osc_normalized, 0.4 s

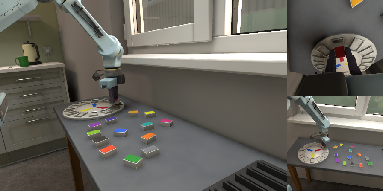R 580 -191 53, -1 0 -100, -75 -67 0, 23. Camera 299 -921 245, 48 85 -24, 86 -51 -7

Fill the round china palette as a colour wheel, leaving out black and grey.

[0.000, 0.009, -0.091, -0.010, -0.009, -0.001, 0.46]
